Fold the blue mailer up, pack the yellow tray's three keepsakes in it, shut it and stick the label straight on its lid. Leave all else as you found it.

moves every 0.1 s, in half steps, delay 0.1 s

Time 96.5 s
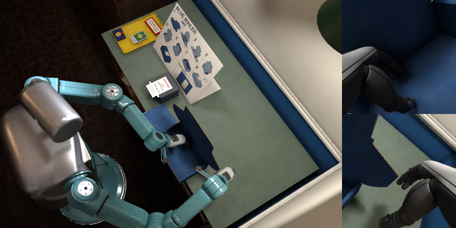C567 R552808310482598502585514551075t515502625i521592626m504592626e489792257 L512845350507599492414502449056t515489624i521418625m504418625e436794394

R451506523 L498524501t501500501
R452504486
R450508470508500499500
R444512472516502498500 Lm500499501
R439514485523502493500
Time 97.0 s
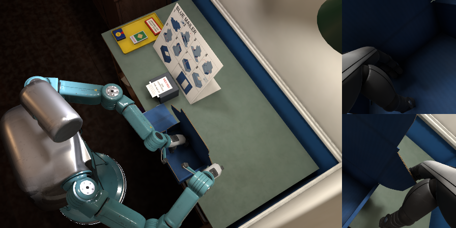C567 R539810311484599506585511551076t515502625i521594625m504592626e486796251 L512845350507599492414502449055t514488624i521418625m504418625e436794394

R437514503525498493500i500497500 Lm500499501
R442510522525492497500 Lt502502501
R453504535522486500500i502495501
R470502546522482500500i502495501
R487502556523480498500i502495501
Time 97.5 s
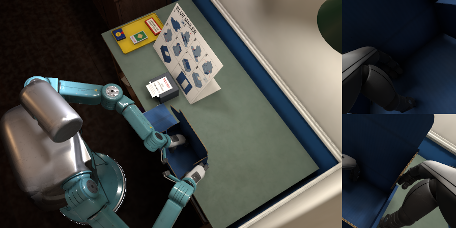C567 R524811315487596526582496557075t515502625i520593625m504592626e473797235 L512845350507599492414502449055t514488625i521418625m504418625e436794394

R507502564518482495500i502497500 Lt502502501
R521502565510486494500
R531502559503492497500i501501500 Lt503502500m500498501
R536504548i500503500
R530504534i499503500m500502500 Lt503503500
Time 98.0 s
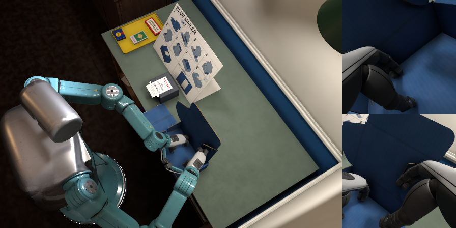C567 R527811331487593534575487565072t515502625i522589626m504590626e478805245 L512845350507599492414502449055t515488625i521418625m504418625e436794394

R519504516
R511502506
R501502497m500504500
R476498475503500497500m500505499
R448494454505500496500m500505499 Lm500497501
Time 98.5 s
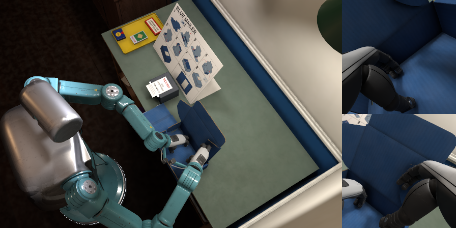C567 R529811334487593535575486565074t515502625i521591626m504590626e481806251 L512845350507599492414502449056t515489624i521418625m504418625e436794394

R430504452506500493500m500504499
R428514463506498493500e433492425 Lm499496501
R452514482503498497500e456502459
R485506493m500499501
Rm500498501
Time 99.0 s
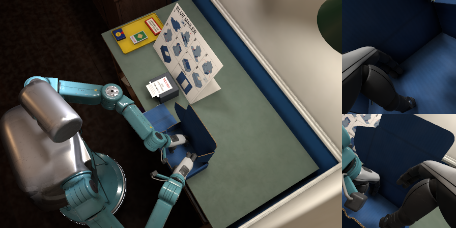C567 R514812325492592539574479564076t515502625i521591626m504595625e468804233 L512845350507599492414502449055t515488624i521418625m504418625e436794394

Rm500497501
Rm500498500
hold
R504504499
R506504498 Lt503503500
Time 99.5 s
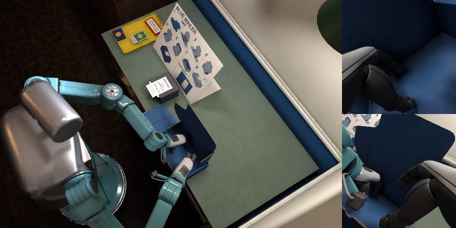C567 R514812325492592539574480565074t515502625i521591626m504592625e467804233 L512845350507599492414502449056t515488624i521418625m504418625e436794394

Lm500496501
hold
Lt503503501
hold
Rt500504500i500496500m500495500 L496500501t501495501i500506500m500504501
Rt500509500i500491500 L494460502t500489500i500511500m500511500
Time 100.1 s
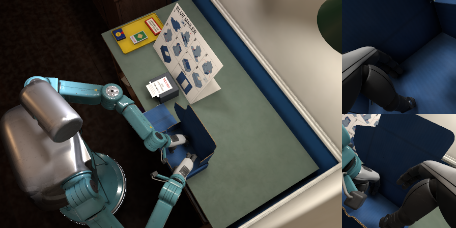C567 R514813324492592539574480565074t515502625i521591626m504592625e467804233 L512845350507599492414502449055t515488624i521418625m504418625e436794394

Ri500496500m500495500 L493416505i500512500
Rt500502500i500497500m500495500 L488392502t499495500i500505500m500506500e510440520
Rt500502500i500497500m500495500 L481412512492496497500t500497500i500503500m500504500e504452539
Rt500502500m500499500 L468444529481492490500t500501500i500501500m500501500e490488575
R498512518494506500500t501516498i500489499m500496499 L454472543473490487500t501487497i500510498m500505498e477520597
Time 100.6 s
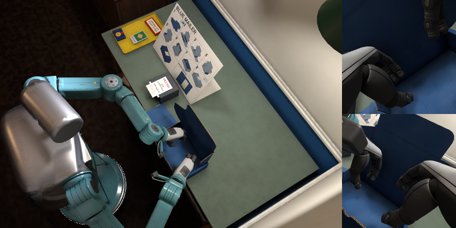C567 R515813324492592539574480565059t515510625i521583626m504583625e467803233 L509825352510599489415502447034t515478625i521430625m504429626e438784400

R497526544481514501500t500501500i500499500m500499500 L449488545470490484500t500498500i500501500m500501500e467534598
R498536561470520501500i500502500 L451496545468488484500t500492498i500505499m500503499
R499536569468522499500 L451498546468488484500t499504501i500496501m500499501
R499548565471520498500t500497500 L451498546469490486500
R503570552478514498500 L451498545471490485500i500496501
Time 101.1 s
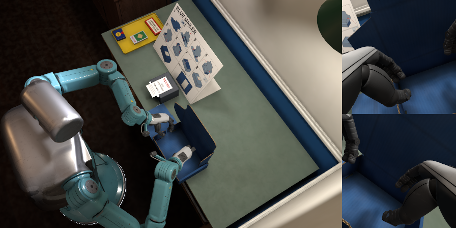C567 R514821337496598520583492556055t515512625i521582626m504582625e478807248 L496821364527589464421499438026t515473624i521434625m504432625e428793425

R505590535485510499500 L451500545471488485500e436540567
R506602517 L450502543470488484500e430538563
R507594506 L449508541468490484500
R503572501 L444520534468490484500
R500544500 L438538528471488485500
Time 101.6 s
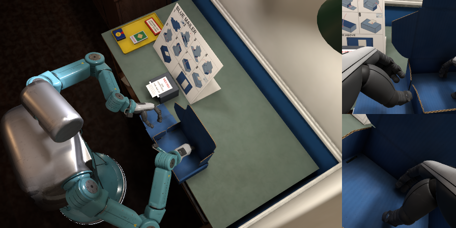C567 R516844343497599511586497551056t515511625i521582626m504582625e478817258 L483821374544570444427492432030t515476624i521431626m504431625e410805443

R497526499 L433554521470488484500
R499526498t501501500 L432566519470490484500
L431570516468490484500e372550512
Rt501502500 L428570514468488484500e370538502
L430570514470488484500
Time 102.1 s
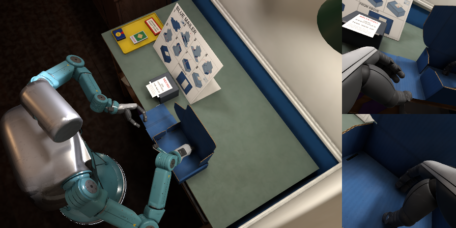C567 R516845343497599511586497551057t514510624i521582626m504582625e477818258 L464835379560545433433482428030t515476624i521431626m504431625e379821449

Rt502503501 L442578511476492488500e379530475
L467590508485496493500e402538456
L487578505492498497500e435536454
Rt502503501m500501501 L497542503497498499500
hold
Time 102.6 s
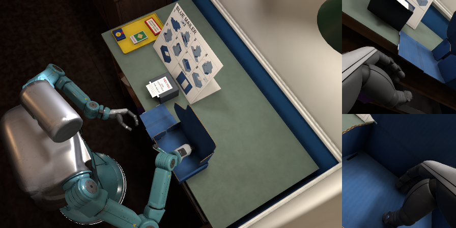C567 R516845343497599510586497551057t515510624i521582626m504582625e477818258 L454854381566529431435476428030t515476624i521431626m504431625e351830442

hold
Rt502504500
L502500499
hold
L502500499
hold
Rm499502500
Rt503505501
L503500501
R499526498 Le491506488
Le473520468
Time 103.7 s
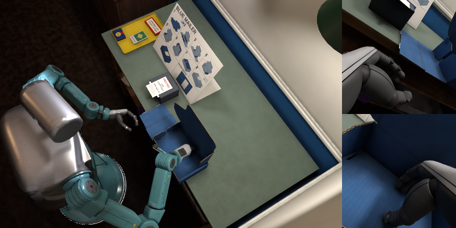C567 R516845343497599510586498551056t515511625i521582626m504583625e477818258 L454854381567529431436476427030t515476624i521431626m504431625e350830441

L502502499e462528450
Le461530442
Rm500500501 Le464528439
Le468526437
Rt502505500 Le471524436
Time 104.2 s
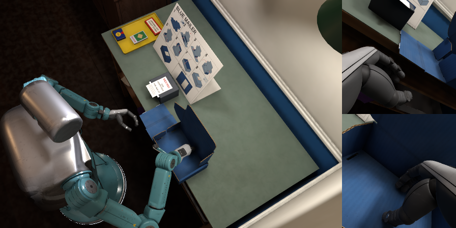C567 R516845343497599510586498551056t515511625i521582626m504583625e477818258 L454854381567529431435476428030t515476624i521431626m504431625e340838425

Le475522435
Le478518431
Rm501500500 Le482516430
Le487512439
Rt502506500
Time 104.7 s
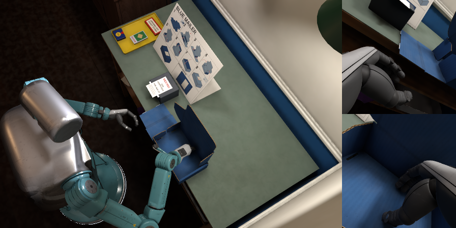C567 R516845343497599510586497551056t515511625i521582626m504583625e477818258 L454854381567528431436476428030t515476624i521431626m504431625e335842411

hold
Rm500499500
hold
hold
L514500508
L531500518
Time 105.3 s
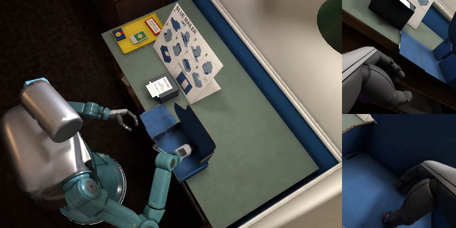C567 R516845343497599510586498551056t515511624i521582626m504583625e477818258 L454854381567529431436476427030t515476624i521431626m504431625e334843407

Rt502506500 L542500527
L543498529
Rm500498501 L532478522505506502500
L516448515514512508500
Rt501507500 L509430507521516511500
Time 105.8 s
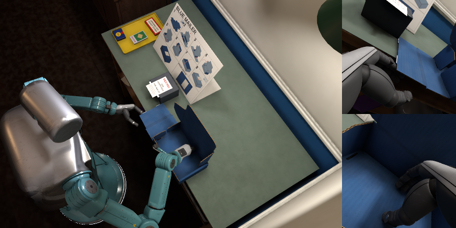C567 R516845343497599510586497551057t515511624i521582626m504583625e477818258 L462850387564531430434477429030t515476624i521431626m504431625e344844414

L511428500526520512500
L515434494529520508500
L519438488531520503500
L524440484533518498500
Rt501508500m500498500 L527444481534514493500
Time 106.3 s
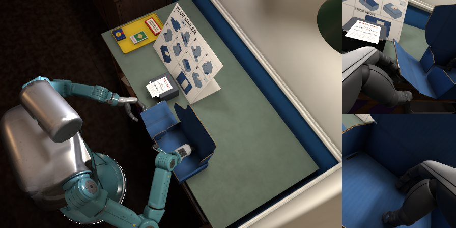C567 R516845343497599510586497551057t515511624i521582626m504583626e477818258 L465833386550554432423490437030t515476624i521431626m504431625e361840429

L529450476532514490500
L532456473532512488500i501499499
L535460469531510486500e573484500
L538464464533510485500e571484494
L545466451528516489500e580480485
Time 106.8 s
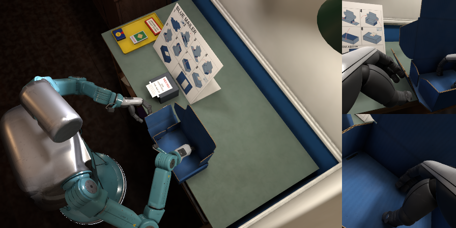C567 R516845343497599510586497551057t515511624i521582626m504583625e477818258 L473821380549568445417517447030t515476624i521431625m504431625e381837431

Rm500498500 L555468432522524496500i500499501e593472475
Rt502509500 L553478437519528499500e582464486
L538490460518530502500
L524498480518530502500
L519504488520530501500
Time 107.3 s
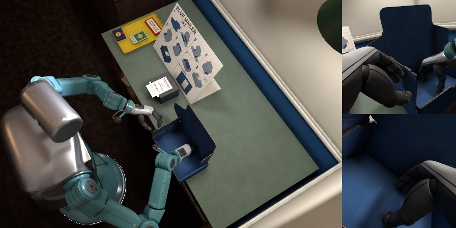C567 R516845343497599510586497551056t515511624i521582626m504583625e477818258 L483815366539577450408528472030t515476624i521431625m504431625e401829428

L520508490520530501500
L520510490518532502500
Rm500497500 L520512490518532502500
L522514490520530503500
L522518491520530503500
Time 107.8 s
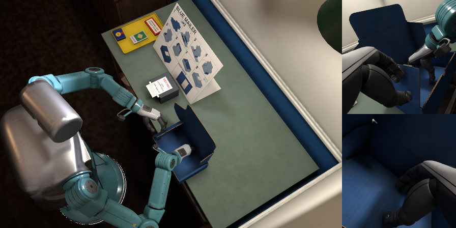C567 R516845343497599510586497551056t515511624i521582626m504583625e477818258 L487817364525586456405530505030t515476624i521431625m504431625e408820433

Rt502509500 L522522491518530502500
L518526497518530502500i499498501
L516530502520530501500
L514528508520530501500
L512526510520530503500i500499500
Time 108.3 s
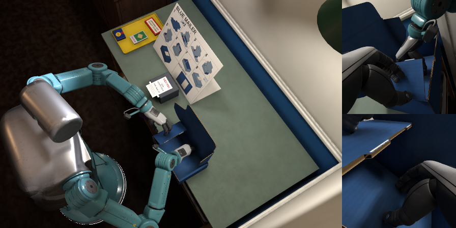C567 R516845343497599510586497551056t515511624i521582626m504582625e477818258 L491823363512594468412524540031t515476624i521430626m504431625e414810434

L514522510520530503500
Rt502510500 L517520506520530503500
Rm501498500 L518520502520530503500i500501500
L518522502520530503500
Rt502509500 L515524501520530503500m499497502
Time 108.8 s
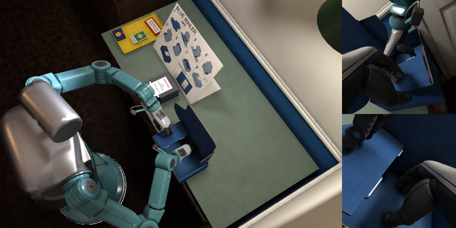C567 R516845343497599510586498551055t515512624i521582626m504582625e477818258 L494827365504598482425514564030t515476624i521430626m505434624e420805432

L513524501520530501500m499496502
L511526500520530501500m499496502
L509528501519526504500m499496501
Rm499499500 L507530502514518503500
L504534500m500498501
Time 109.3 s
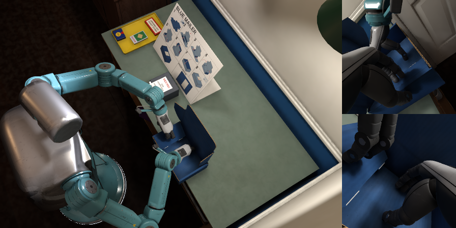C567 R516845343497599510586498551055t515512624i521582626m505582625e477818258 L496832365500600498444501583032t515476624i521430626m503429625e426799425

Rm499499501 L503532501
L501530504i500501499m501501500
Rt502508500 L500524504m501502500
L500520506
L501514504m500502500
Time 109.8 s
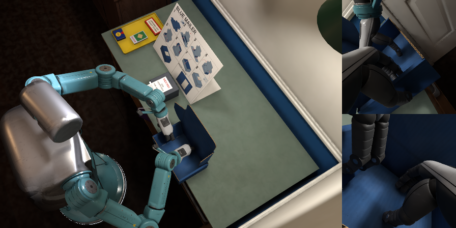C567 R516845343497599510586497551055t515511624i521582626m504581625e477818258 L496838366500600500446500584032t515476624i521430625m504429626e426801424

Rm500500501 Lm500502500
Li501501500
Rm500501500 Lm500502499
Li500499500m500502499
Lt500495500
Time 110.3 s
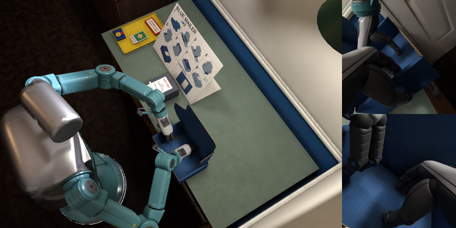C567 R516845343497599510586497551055t515512624i521582626m504582625e477818258 L496839366500600500446500584031t515476624i522430625m504430626e425802424

L501504504m500501500
L501502504501500502500t500495500i500499500
L501502504t500496500m500501500
Rm500501501 Lt500496500i500499500
L501502504503500501500t500496500
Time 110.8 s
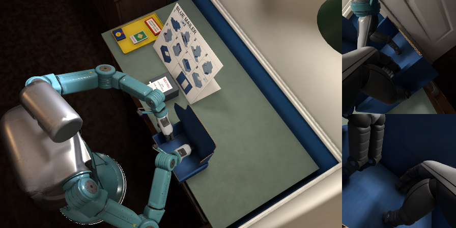C567 R516845343497599510586498551055t515512624i521582626m504582625e477818258 L496839366500600501446499584026t515470624i521428625m504429626e425802424

Lt500501500
L503502503t502486495i500509498m500507497
Rm499502501 L501500504t503472488i499519495m500512496
L501500504501500502500t505465482i499524492m500515494
Lt504468484i499521493
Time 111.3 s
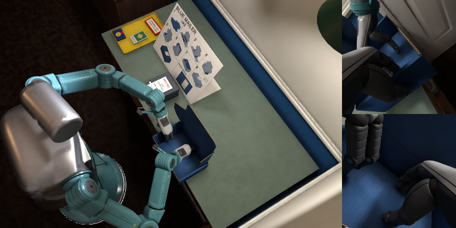C567 R516845343497599510586497551055t515512624i521582626m504582625e477818258 L495839367499600502446498584017t515464623i521433624m504431625e425802425

L503498501t504468484i499521493m501514495
Lm501513496
Rt503507501 L503496501503500501500t504468483i499520493m501512496
Rm500503501 Lt504468483i500518493m500511496
Rt503507500 L505494496i500516494m500508498
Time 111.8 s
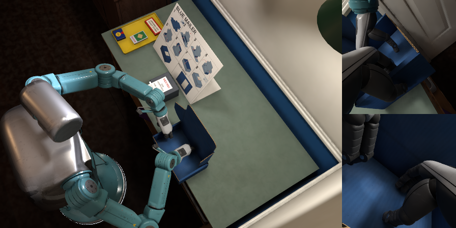C567 R516845343497599510586497551055t515512625i521582626m504582625e477818258 L495839368498600503446496584004t515458622i520440623m505439623e425801425

Rm501503500 L504494499
Lt505470483i500517493m500509497
Lt505469483m500510496
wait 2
Rt502506500 L504496499492500495500t503474488i498514495m500508498e492504512
L501500502476500488500t502479490i498511496m500506498
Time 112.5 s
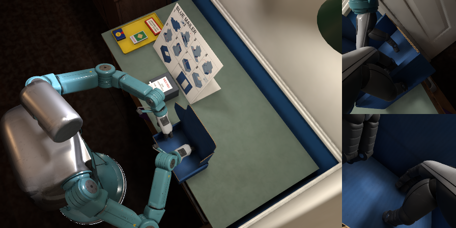C567 R516845343497599510586498551055t515512624i521582626m504582625e477818258 L495839368498600503446496584004t515458622i522440623m504439624e425801425

L499506503467500481500t502481492i499509497m500505498
Rt502505500 L501510504464500479500t502484493i499508497
Rm500502501 L501516504464500479500t502486494i500507497m501504498
L501522504464500479500t502487495i500506498
L501530502475500486500t501488496
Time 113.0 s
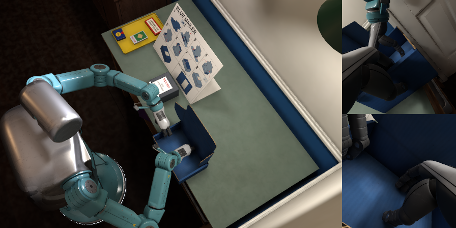C567 R516845343497599510586498551055t515512624i521582626m504583625e477818258 L495839368514596477448527581004t515458622i521439624m504438625e415812431

L503538497492500497500t501490497m500505498
Rt503504500 L504546494504500505500i499507498
Rm500501501 L504552494507500508500
L504548494507500506500
Rt503503501
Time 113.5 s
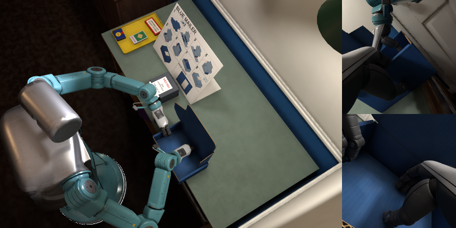C567 R516845343497599510586497551055t515512624i521582626m504583625e477818258 L495842369520593468450537578005t515458622i521438624m504438625e411817431

hold
L503540497501502504500
hold
Rt504502501 Lm500504499
L503536497t501493498i500504499m500503499
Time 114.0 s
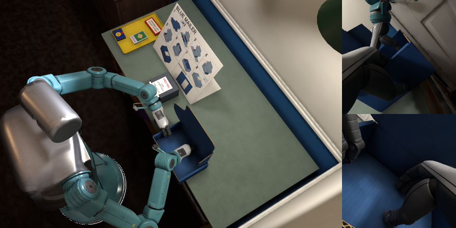C567 R516845343497599510586497551055t515513625i521582626m504583626e477818258 L495843369519593470449536578006t515458622i521438624m504438625e412817431

Rt504502500m500501500 L502524495496500501500t500498500i500501500m500501500
Rm500501500 L502510495493500498500t500501500i500499500m500499500
Rt504502500m500501500 L503498497490500497500t500501500i500499500m500498500
L503480497489500494500t501501499i500498500m500497500
L503448497483500489500t501500499i500497500m500497500e493498509
Rt503502501 L502426499479498489500t501506499i500493500m500494500e492492514
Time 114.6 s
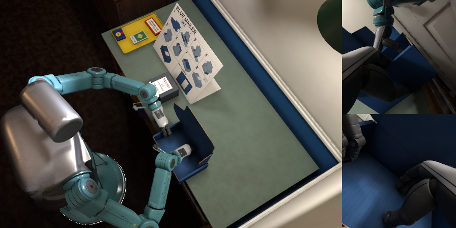C567 R516845343497599510586498551055t515511624i521582626m504582625e477818258 L495840368522591465450541576013t514464624i521436624m504436625e410818431

L499428509480488499500t501516500i500487501m500489500
L496446517486478509500t501525500i500483501m500484500
Rt503502500 L492464524494472517500t501524501i500481501m500482501
L491476527498468522500t500520500i500481500m500482500
L491480527498468522500t500511501i500489500m500489500
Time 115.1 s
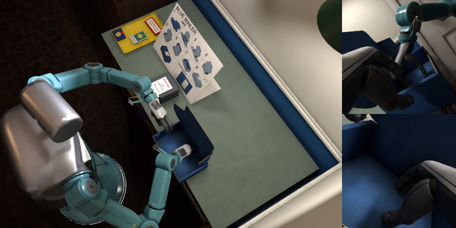C567 R516845343497599510586498551056t515511625i521582626m504582625e477818258 L494824371526586456439550562055t515487624i521417626m504418625e407815438

L491482527498468522500i500496500m500496500
L491482527499468524500i500502500
L493482526499468524500
L493482526499468524500
L491480527499468524500
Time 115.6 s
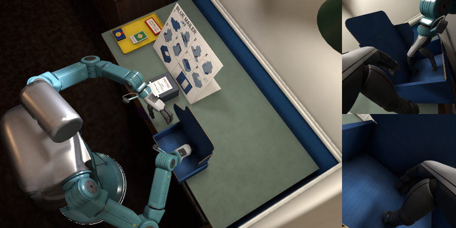C567 R516845343497599510586497551056t515511624i521582626m504582625e477818258 L490818378519591462415535539076t515498625i521408626m504408626e405810443

Rm499502501 L491480527499468524500
Rt502503501 L493482526499468524500
L493482526499468524500
L493482526499470524500
L492482529499470524500
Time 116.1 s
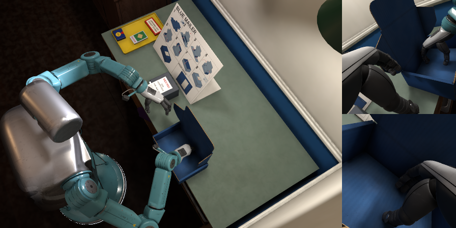C567 R516845343497599510586497551056t515511624i521582626m504582625e477818258 L487812385510593465402515511075t515498625i521408626m504409626e407804445

L495482527499468524500
L508484527498466522500
Rm500502501 L524490525498466518500
L546496525499466513500
Rt503502500 L562498521498464511500
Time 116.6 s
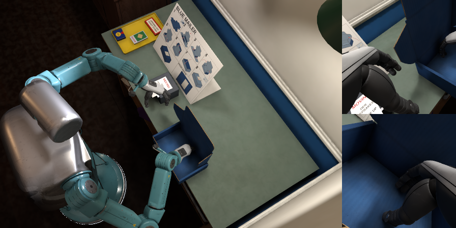C567 R516845343497599510586497551055t515511625i521582626m504582625e477818258 L487808393502594465402494480075t515498625i521408626m504409626e412797444

L566500509497464510500
L561504492498468507500
Rm500502500 L548508458500474504500
L530508433500482500500e537488452
L495506442
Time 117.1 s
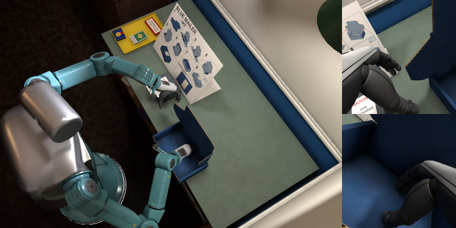C567 R516845343497599510586497551056t515511624i521582626m504582625e477818258 L502808392505593464413486452075t515498625i521408626m504409626e423792434

L465504464
Rm500502501 L454508468502500495500e488502520
L454514458507500491500e491498516
L462516446510502486500e501506497
L476514436509502484500e510510481
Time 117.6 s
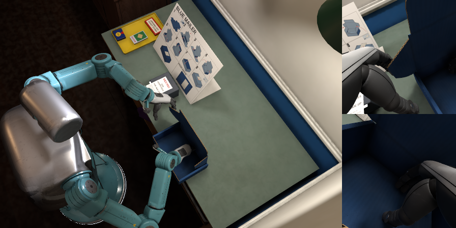C567 R516845343497599510586497551056t515511624i521582626m504582625e477818258 L494809379511594467415492448076t515498625i521406625m504409626e424792433

L494510434508508486500i501504501
Rt503503501 L512506437505514490500
L531502447506518489500i502505501
L547502456508520486500i502505500
L561502470506518487500
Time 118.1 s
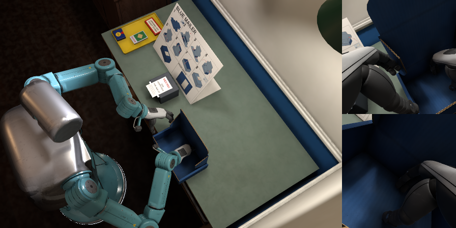C567 R516845343497599510586497551056t515511624i521582626m504582625e477818258 L494811364521594472411506455075t515498625i520408626m504409626e428793426

L570502486503514490500
L569500501500508496500i501498500
L559502509i500497500m500499500
L542502510m500498500e505488492
Rt502502500 L524504508m500497500
